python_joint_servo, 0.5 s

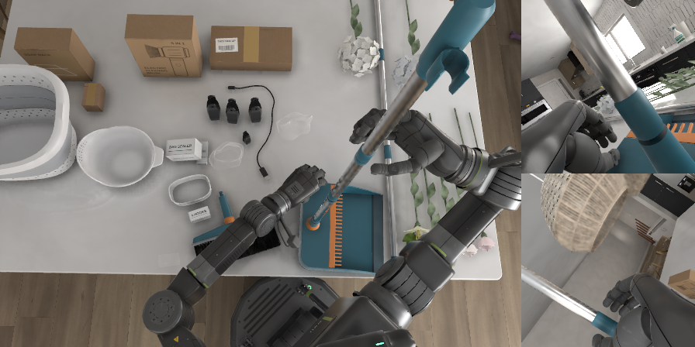R joints 6 94 72 124 -77 56 -52, 235 -249 1597, 40 90 17, 91 -41 4, 40, tips 15 19 124, 21 74 125, 4 74 125, -13 75 122, -27 76 109. L joints 69 -4 -91 84 92 -17 -20, 300 -322 1028, -11 -58 -81, 2 81 -58, 8, tips 15 -35 124, 21 -58 126, 3 -59 125, -13 -59 122, -27 -61 109. Torso joints 377. Camera 202 10 2171, 19 -20 -96, -70 -72 1
right.servo_j([0.108, 1.647, 1.265, 2.168, -1.347, 0.975, -0.907])
right.gripper.move(0.040)
right.move_thumb(0.015, 0.019, 0.124)
right.move_index(0.021, 0.074, 0.125)
right.move_middle(0.004, 0.074, 0.125)
right.move_ring(-0.013, 0.075, 0.122)
right.move_little(-0.027, 0.076, 0.109)
left.servo_j([1.206, -0.077, -1.594, 1.466, 1.609, -0.294, -0.343])
left.gripper.move(0.008)
left.move_thumb(0.015, -0.035, 0.124)
left.move_index(0.021, -0.058, 0.126)
left.move_middle(0.003, -0.059, 0.125)
left.move_ring(-0.013, -0.059, 0.122)
left.move_little(-0.027, -0.061, 0.109)
torso.move(0.377)

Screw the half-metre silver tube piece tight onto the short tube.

right.servo_j([-0.120, 1.669, 1.116, 1.869, -0.285, 0.839, -1.944])
right.move_index(0.021, 0.073, 0.125)
right.move_ring(-0.012, 0.075, 0.122)
left.servo_j([1.199, -0.078, -1.596, 1.461, 1.612, -0.295, -0.353])
left.gripper.move(0.016)
left.move_thumb(0.013, -0.027, 0.126)
left.move_index(0.022, -0.058, 0.125)
left.move_ring(-0.013, -0.058, 0.122)
